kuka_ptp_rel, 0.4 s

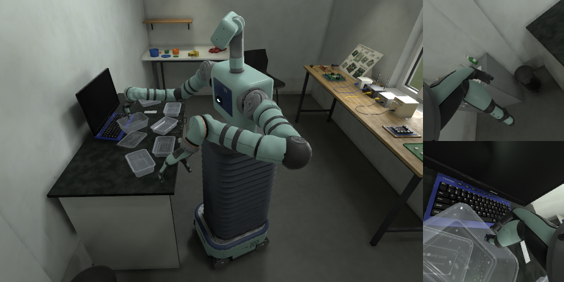R joints 24 44 5 78 48 -104 91, 494 -543 110, -3 12 -99, 42 -90 -12, 0, tips 13 33 104, 17 42 105, 4 42 105. L joints 38 91 -26 134 89 -84 83, 420 301 302, 0 0 -100, -100 0 0, 81, tips 13 10 103, 18 -89 104, 3 -90 105. Torso joints 280. Base. Camera 562 919 881, -33 -75 -57, -91 41 0

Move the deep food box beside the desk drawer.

R: PTP_REL {A1 -9.17, A2 6.17, A3 5.88, A4 -1.38, A5 7.34, A6 9.86, A7 -17.51}
L: PTP_REL {A1 0.00, A2 -0.10, A3 -0.04, A4 -0.18, A5 -0.02, A6 0.03, A7 -0.15}
